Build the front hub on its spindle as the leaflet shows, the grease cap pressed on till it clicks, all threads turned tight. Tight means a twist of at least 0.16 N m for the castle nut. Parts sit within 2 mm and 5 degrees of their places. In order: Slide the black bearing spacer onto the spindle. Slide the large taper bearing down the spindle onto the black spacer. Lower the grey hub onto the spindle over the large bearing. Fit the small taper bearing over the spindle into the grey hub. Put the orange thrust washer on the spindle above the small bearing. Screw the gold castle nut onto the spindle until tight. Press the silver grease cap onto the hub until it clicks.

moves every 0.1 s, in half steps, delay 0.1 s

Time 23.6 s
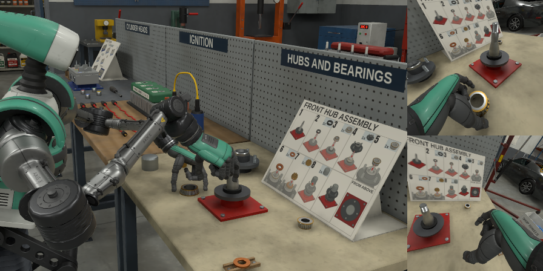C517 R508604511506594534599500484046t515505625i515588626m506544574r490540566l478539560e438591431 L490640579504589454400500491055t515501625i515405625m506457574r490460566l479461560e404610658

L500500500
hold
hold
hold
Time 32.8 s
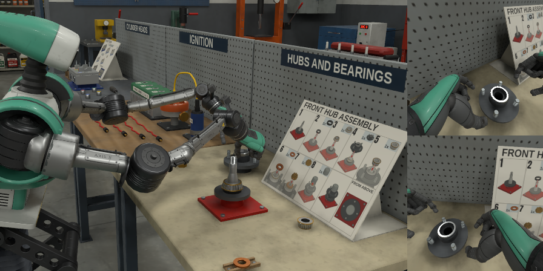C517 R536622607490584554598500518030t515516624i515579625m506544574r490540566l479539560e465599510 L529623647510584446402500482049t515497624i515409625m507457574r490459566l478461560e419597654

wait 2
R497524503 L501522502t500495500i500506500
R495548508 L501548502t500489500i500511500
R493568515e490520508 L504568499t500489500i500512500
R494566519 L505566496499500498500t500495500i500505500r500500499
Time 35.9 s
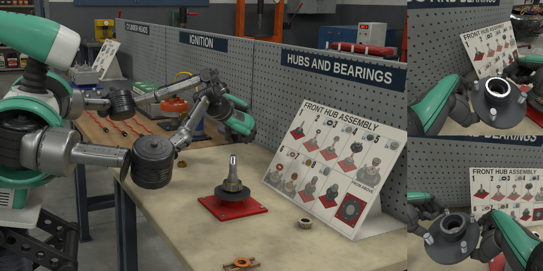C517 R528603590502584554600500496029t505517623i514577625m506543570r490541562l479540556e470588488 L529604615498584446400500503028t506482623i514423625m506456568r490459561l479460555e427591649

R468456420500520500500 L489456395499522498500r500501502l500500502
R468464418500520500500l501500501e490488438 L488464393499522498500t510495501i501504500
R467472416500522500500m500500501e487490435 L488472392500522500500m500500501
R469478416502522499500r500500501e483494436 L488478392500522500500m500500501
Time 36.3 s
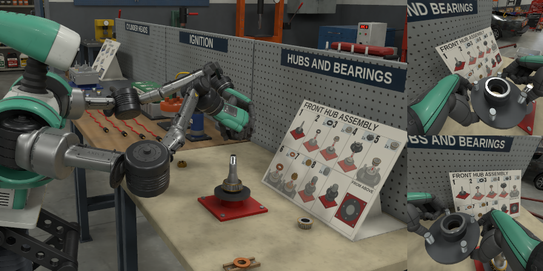C517 R523596573510584553598500482029t505516623i514578625m506543572r491541564l479539557e469586475 L528597597490584446402500518026t505481623i514423625m506456571r490460563l479460557e433589643

R469482416500522500500i502499500e480498439 L487482390500522500500r500500501
R470482417500522500500e477496443 L487480390499522498500m500500501
R471482421500520500500e476494447 L486480394499522498500
R474484429499518498500e476494451 L486484403499518498500
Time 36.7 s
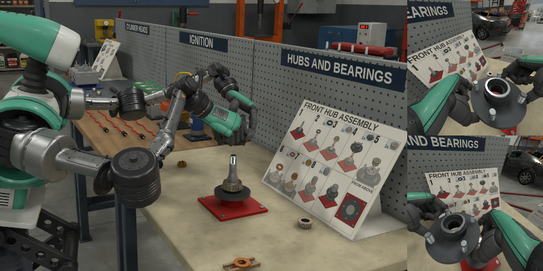C517 R518595555517584551594501467030t505516623i514579625m506543572r491541564l479539558e464586461 L527595578482584449405500533027t505481623i514423625m506456572r490460564l479460558e438588634

R479496450499514498500 L488494426500514500500l500501501
R486504473500508500500 L489502453500508500500
R493502494500504500500 L491502476
L493496486
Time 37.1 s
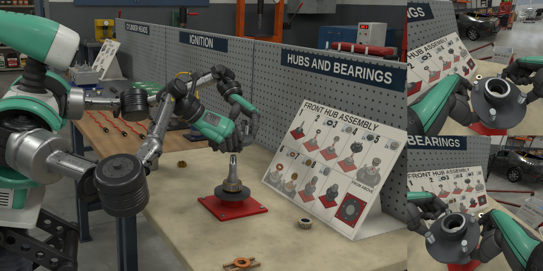C517 R515596543522584549591501458030t505516623i514579625m506543572r491541564l479539558e459586453 L526596565477584451409499542026t505481624i514423625m506456572r490460565l479461558e442587627

hold
hold
R501498502500500494500 L496494482500502494500
R504510499500502487500 L499504481498502488500
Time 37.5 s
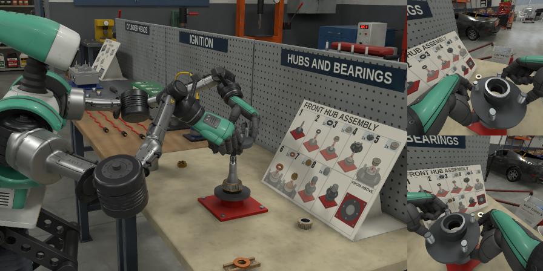C517 R515597542522584549590501457030t506516623i514579625m506543572r491541564l479539558e459587452 L526597564477584451409500542026t505481623i514423625m506456573r490460565l479461559e442587626

R504526499500502487500 L503520480497502486500
R504534500498502488500 L501532480498502488500
R503544501 L498542484
R500550504 L495548487499502496500e493526505
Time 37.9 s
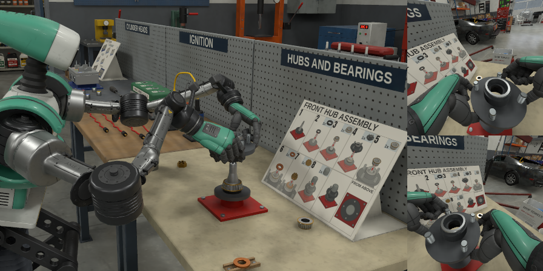C517 R516603541529583548590494456030t506516623i514579625m506543572r491541564l479539558e457590450 L528603563482585450410507543027t505481624i514423625m506456573r490460565l479461559e441592627

R498548505 L493546488
R496542508501500497500e497512497 L491542488
R498532507 L491534488
R496528508t509502501i501497500 L491530488
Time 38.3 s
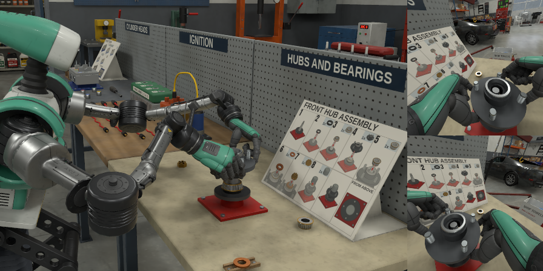C517 R517615541530583547590493456031t506516623i514579625m506543572r491541564l479539558e455594448 L528615563483585450410508544027t505481624i514423625m506456573r490460565l479461559e439597628

R496524506m500500499r499500499 L493524488
R498520505t510503501i502496500l500500499 L493520488
R498514507i502497500 L493516488
R498508507t510502501m500500499r500500499 L493510488
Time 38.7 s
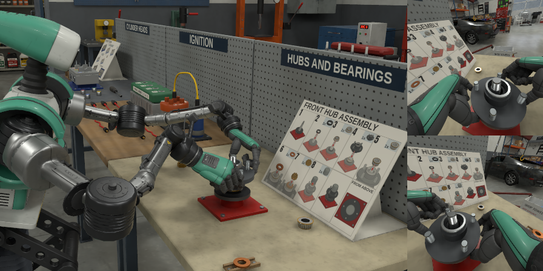C517 R516623541530583547590493456030t506516623i513579625m506543572r490541564l479539558e454596448 L528623563483585450410508544027t505481624i514423625m506456573r490460565l479461559e438601627

R496502508i501498500 L492504490
L493500488
Ri501497500
hold
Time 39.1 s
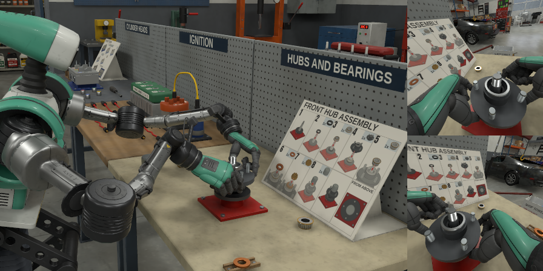C517 R516624541530583548590493456030t509516624i514579625m506543571r490541563l479539557e454597448 L528624563483585450410508544026t505480624i514423625m506456573r490460565l479461559e438602627

hold
R494496489 L501498502
R488494474t506500501i501500501m500500501r500500501 L510496516t510500501i501502500m500500501
R483482459t504495500i500505500m500500502r500500502l500500502 L517486530t508506501i501496500r500500501l500500501
R481466454t501491500i500509500m500500503 L521468539t504510500i500491500m500500502
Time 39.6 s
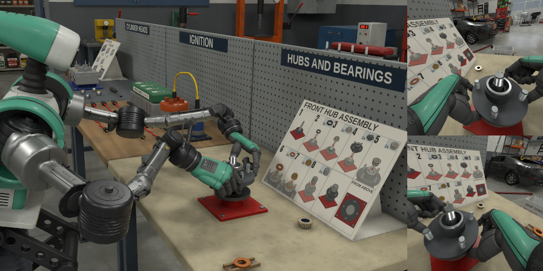C517 R515624539530583548590493457029t514517624i515577625m506543571r490541563l479539557e452597446 L529625564483585450411508544024t511480624i515425625m506456573r490460565l479461559e438602627

R492446454497500503500t500492500i500508500r500500502 L520448548t501510500i500491500
R510432458494500507500l500500501e491460480 L514438555i500495500
R550440469490500512500t500498500 L499442573503498501500
R585464477485498516500 L485458591506498500500
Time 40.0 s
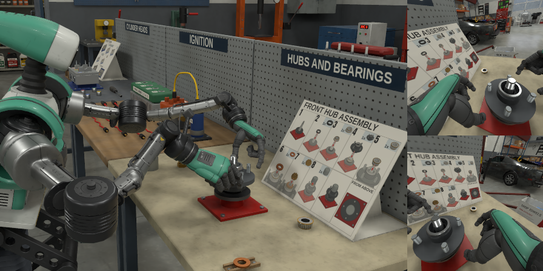C517 R514615530529584546590493456042t515508624i515586626m506543574r490541565l478539559e448591439 L533616573483585450410508544039t515490625i515416625m506456575r490460566l478461560e440596627

R605498485486498514500 L475472601506498500500e475488558
R607522488489500510500 L472476604506500500500e470488558
R605540489493500505500 L467478602507500502500e469488554
R602546488495500504500 L464476599511498500500
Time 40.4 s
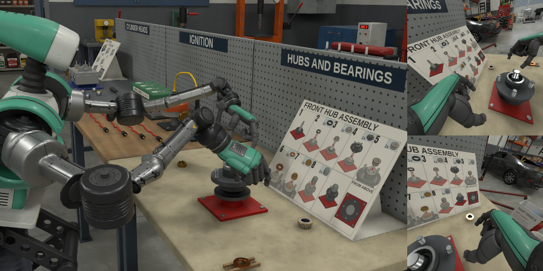C517 R533613526520590538591498458043t515507624i515587626m506543574r490541566l478539560e455589447 L529609592484587453410507543040t515491625i515416625m506456575r490460566l478461560e436593637

R600548487496500501500 L457480591517496500500
R600548489496500501500e531506555 L454482577521496499500
R596548490496500501500e531502561 L460488553519498499500
R588546491496502501500 L471492532515498501500
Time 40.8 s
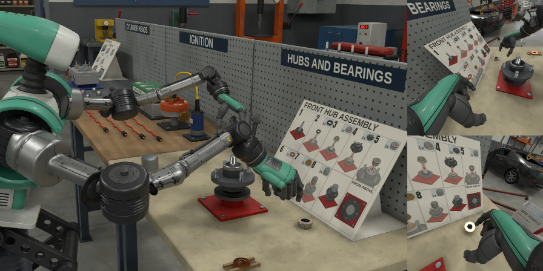C517 R553623524516592536591500458043t515507624i515587626m506543574r490541566l478539560e462592457 L520605611486591462409503541040t515491625i515416625m506456575r490460566l478461560e428591648

R559544493 L483496513509498501500
R532540495
R512526498
R502510499499500498500 L500498500
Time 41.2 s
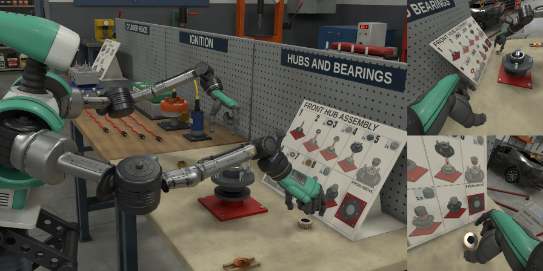C517 R566631522515593535591501458043t515507624i515587626m506543574r490541566l478539560e466593468 L516604616486594468408500540040t515491625i515416625m506456575r490460566l478461560e424590652

R500502500
hold
hold
R497510499t500503500i500498500
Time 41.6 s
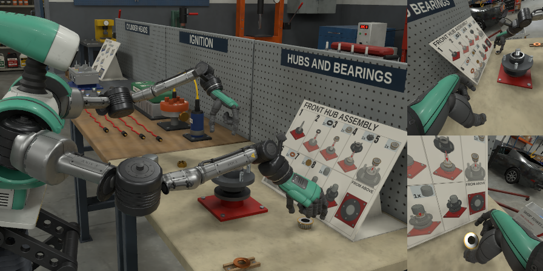C517 R567633523515593534591500458043t515507624i515587626m506543574r490541566l478539560e466593468 L516604616486594468408500540040t515491625i515416625m506456575r490460566l478461560e425590651

R497522499t500508500i500492500
R497528499t500512500i500489500
R500524500t500511500i500489500
Rt500509500i500489500
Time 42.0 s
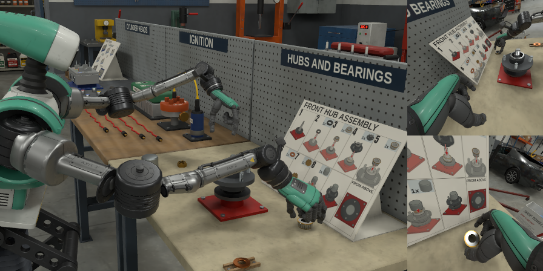C517 R567637522516593534591500458033t515514624i515580626m506543574r490541566l478539560e465595468 L516604616486594468408500540040t515491625i515416625m506456575r490460566l478461560e425590651

R500504500499500498500t500496500i500494500
Rt500498500i500498500
Rt501504499i501495499m500500499r500500499l501500499
Rt501512498i501490497m500500497r500500497l501500497
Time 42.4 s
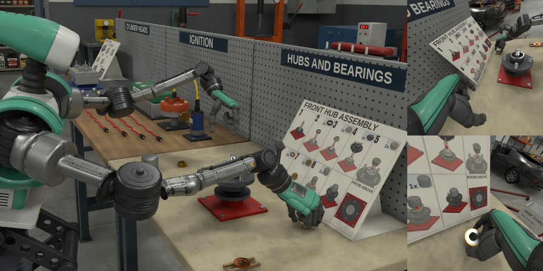C517 R567639522516593534591500458026t515516625i515572626m506543574r490541566l478539560e465596468 L516604616486594468408500540040t515491625i515416625m506456575r490460566l478461560e425590651

Rt501513498i501488497
Rm500500497r500500497
Rm500500497r500500497l501500498
R498496501m500500497l501501498
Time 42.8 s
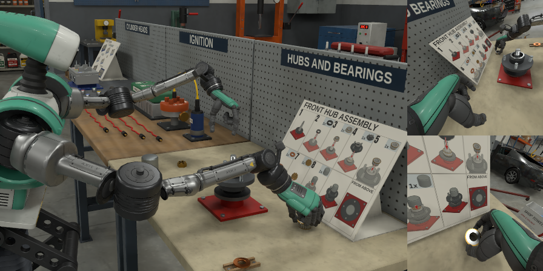C517 R567639522516593534591500458023t515519624i515570625m506543570r490540562l479539557e465596468 L516604616486594468408500540040t515491625i515416625m506456575r490460566l478461560e425590651

R498494501m500500497r500500497l501501498
Rm500500497l500500498
Rm500500497r500501497l500500498
hold
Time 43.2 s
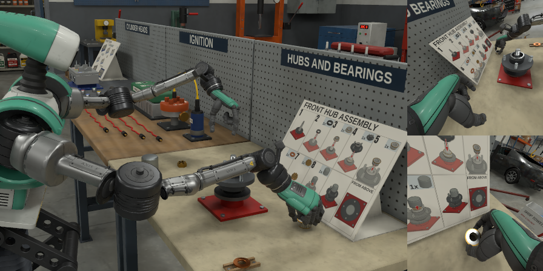C517 R567638522516593534591499458023t515519624i515570625m506543566r490540559l479540554e465596468 L516604616486594468408500540040t515491625i515416625m506456575r490460566l478461560e425590651

Rm500501497r500501498l500501498
R498486501
R496462501r499501498
R486436507500498500500
R471418519500494500500m500501499l500501499e500468483
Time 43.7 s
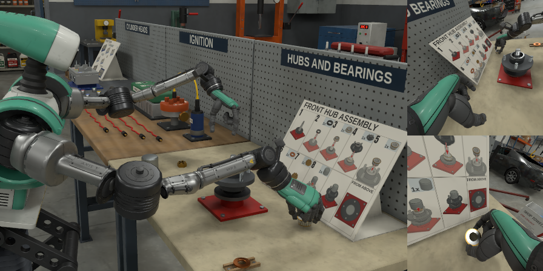C517 R566635523516593534591499458023t515519624i515570625m506544563r490542557l479541552e465595468 L516604616486594468408500540040t515491625i515416625m506456575r490460566l478461560e425590651

R457406529500490500500e499464479
R449402534501488502500e499466481
R438410540501486502500e498472484
R434416546501484502500
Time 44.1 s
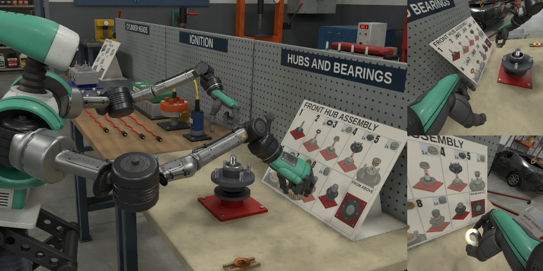C517 R559618527515593535593499463024t515519624i515570625m506545562r490542556l478542551e465588464 L516604616486594468408500540040t515491625i515416625m506456575r490460566l478461560e425590651

R427422550500482500500
R418434556498482501500
R413446558500480500500
R410456563501480502500
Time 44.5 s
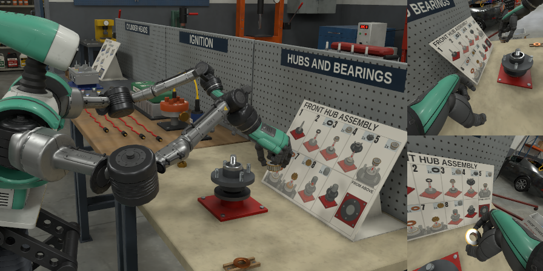C517 R544602537511593536596499474024t515519624i515570625m506545562r490542556l478542551e464584461 L516604616486594468408500540040t515491625i515416625m506456575r490460566l478461560e425590651

R411464560501480502500e503486503
R417468558501480502500e505484507
R433484544501484502500
R457506529501490502500
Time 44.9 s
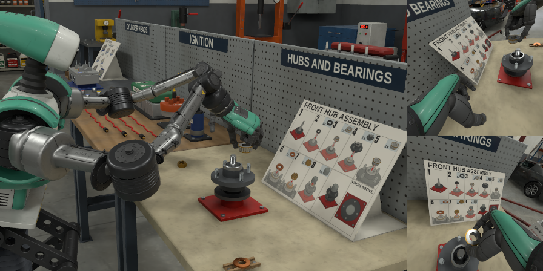C517 R526595549506593537599499487024t515519624i515570625m506545562r490542556l478542551e465582461 L516604616486594468408500540040t515491625i515416625m506456575r490460566l478461560e425590651

R481518511
R495514504
Rt500512498r500501500
hold
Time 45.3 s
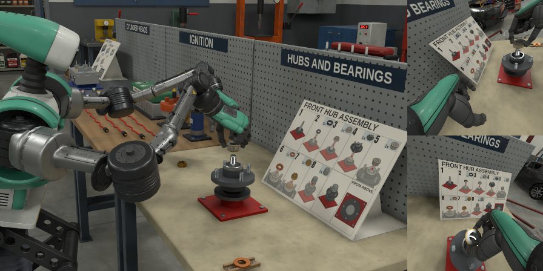C517 R520597553503593537600500491024t515519624i515570625m506545562r490542556l478542551e465583462 L516604616486594468408500540040t515491625i515416625m506456575r490460566l478461560e425590651

hold
R499506498
R499514496
R499520496
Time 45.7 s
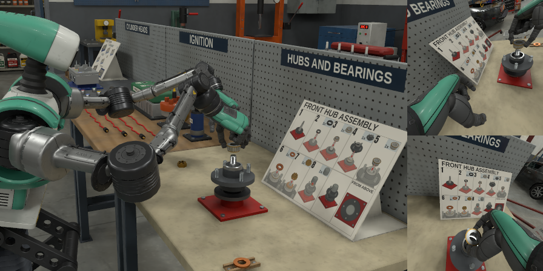C517 R520597553503593537600500491023t514519624i515570625m506545562r490543556l478542551e465583462 L516604616486594468408500540040t515491625i515416625m506456575r490460566l478461560e425590651

R499518496
R497522499
R498526501
R498528501
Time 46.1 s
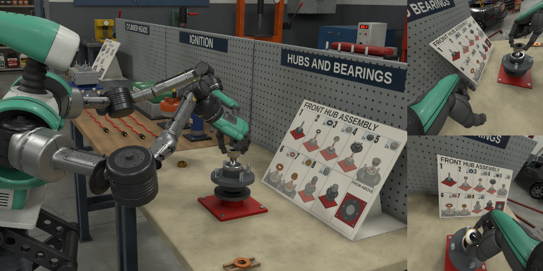C517 R520601552503593537600500491023t514519624i515570625m506545562r490543556l478542551e464585460 L516604616486594468408500540040t515491625i515416625m506456575r490460566l478461560e425590651

R500528500
R500524500
R499518498
R499510498
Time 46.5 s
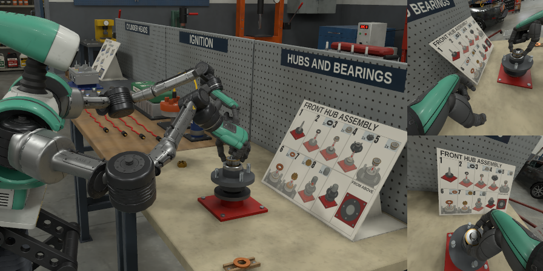C517 R520607552503593537600500491023t514519624i515570625m506545562r490543556l478542551e463588460 L516604616486594468408500540040t515491625i515416625m506456575r490460566l478461560e425590651

hold
hold
Rt501509499i501492499
R500504500t500503500i500497500
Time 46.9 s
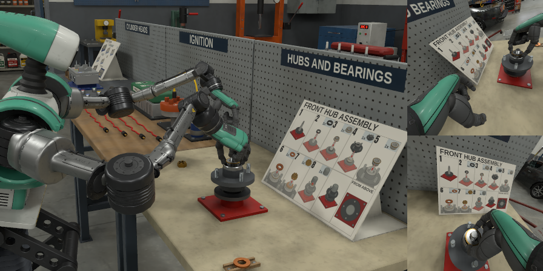C517 R520608552504593537600500491023t514519624i515570625m506545562r490543556l478542551e463588459 L516604616486594468408500540040t515491625i515416625m506456575r490460566l478461560e425590651

R500502500t500499500i500501500
R499498498t500499500
R498480488t500498500i500502500
R497462469500504500500t500498500i500503500
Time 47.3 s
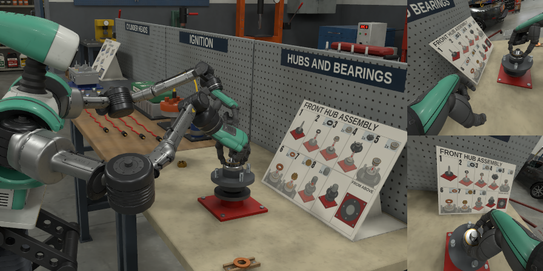C517 R520608552503593537600500491026t514517624i515571625m506545562r490543556l478542551e463588459 L516604616486594468408500540040t515491625i515416625m506456575r490460566l478461560e425590651

R498464437499516498500t500495500i500507500m500499502r500499501l500499501e482478462
R496486410498528501500t500492500i500511500m500498506r500499502
R498504392496534501500m500498507r500498506l501498505
R499516387496536501500t501496500i500506500m500499507r500499504l501499504
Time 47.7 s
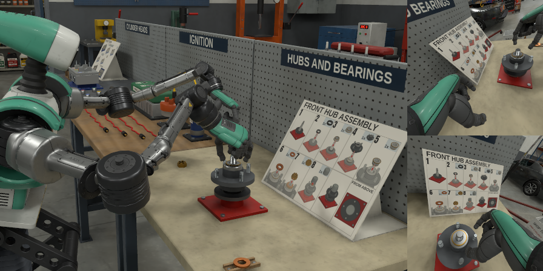C517 R520603541508593536598499481034t514513624i515578625m506544564r490542557l478541552e460585452 L516604616486594468408500540040t515491625i515416625m506456575r490460566l478461560e425590651

R499520387496538501500m500500506l501498504
R499522387496538501500r500498503l500499504
R499524387498536501500m500500503r500498503l500500504e448492447
R500530389497536499500r500499503e447490449
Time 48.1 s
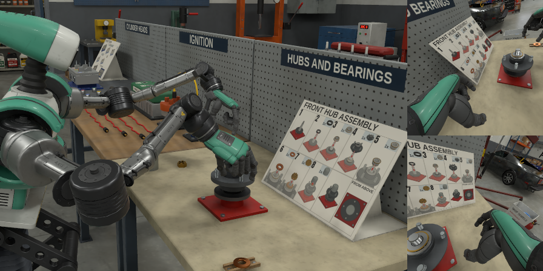C517 R520607518516594531590499456040t515509624i515584625m506543573r490540562l479539557e451586441 L516604616486594468408500540040t515491625i515416625m506456575r490460566l478461560e425590651

R499540394496536500500
R499550398496536501500r500501501
R500556402496534501500r500501501
R500562406496532501500r500501501
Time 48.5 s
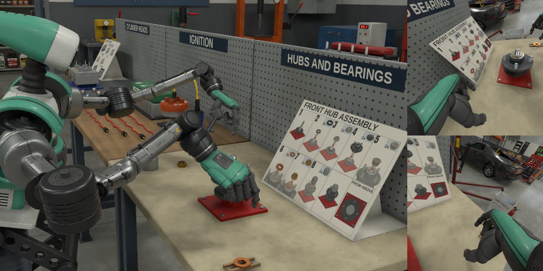C517 R521615496523594525576498435040t515509624i515584625m506543574r490539565l478539559e440584432 L516604616486594468408500540040t515491625i515416625m506456575r490460566l478461560e425590651

R498566413496528501500
R499564422498526501500r500500501
R500556447500518500500
R500544472500510500500
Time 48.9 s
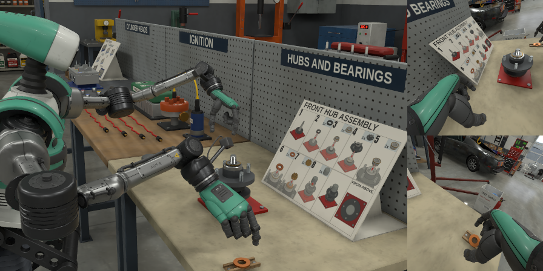C517 R521628478527595518562498421040t515509624i515584625m506543574r490540566l478539560e433585427 L516604616486594468408500540040t515491625i515416625m506456575r490460566l478461560e425590651

R500526489497504499500
hold
hold
hold
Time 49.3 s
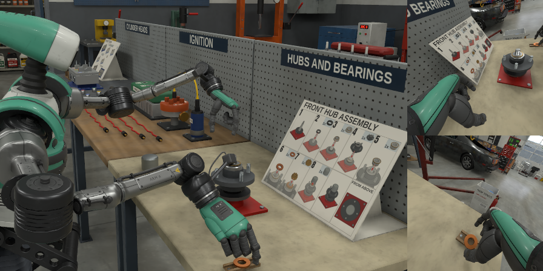C517 R521634474528595516558497418040t515509624i515584625m506543574r490540566l478539560e432586426 L516604616486594468408500540040t515491625i515416625m506456575r490460566l478461560e425590651

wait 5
R499500503
hold
R500500500
hold
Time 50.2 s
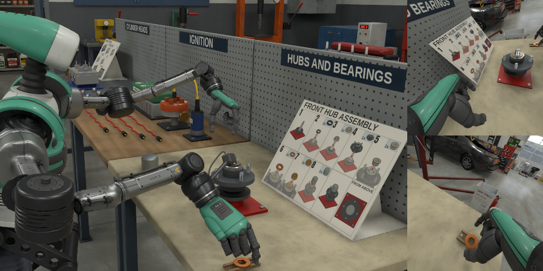C517 R521634474528594516558497418040t515509624i515584625m506543574r490540566l478539560e432586426 L516604616486594468408500540040t515491625i515416625m506456575r490460566l478461560e425590651

hold
R498500501t500502500i500497500
R498504501t500505500i500495500
R497508499i500495500
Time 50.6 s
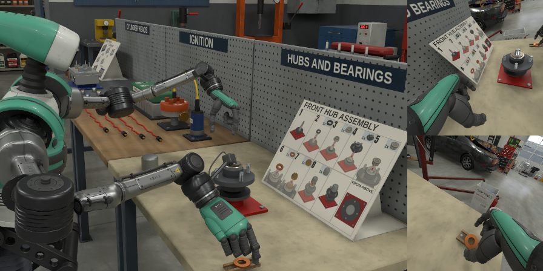C517 R521634474528594516558497418039t515510624i515583625m506543574r490540566l478539560e432586426 L516604616486594468408500540040t515491625i515416625m506456575r490460566l478461560e425590651

R497512499501500502500t500504500i500496500
R497512499t500499500i500499500
R497512499t500509499i501490499m500500499r500500499l501500499
R497512499t500501500i500499500m500501500r500501500l501500500
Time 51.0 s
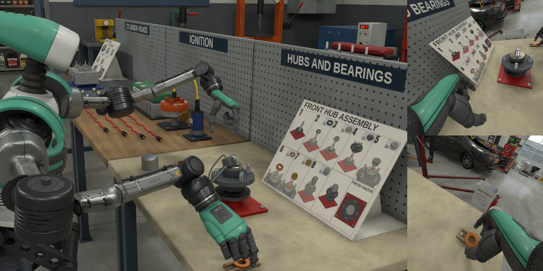C517 R521636474528595517558498418033t515513624i515578625m506543574r490540566l478539560e432586426 L516604616486594468408500540040t515491625i515416625m506456575r490460566l478461560e425590651

R497512499t500508499i500493499r500500499
R498510501t500498500i500504500m500500501r500500501
R500510500i500503500
R500510500
